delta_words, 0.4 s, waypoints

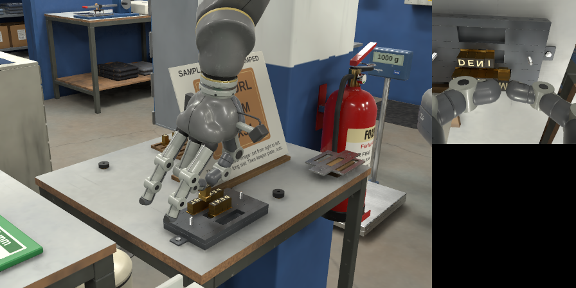R -15 363 753, -11 99 10, -68 0 -73, 4, tips 0 -16 158, 30 107 170, 0 12 160, -30 107 170. Base. Camera 446, 0 35 94, 100 -1 0

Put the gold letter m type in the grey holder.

R right 6 down 29 near 1 tipaway 0 close 4t500502499i500500500m500496498r500500500 B500500500
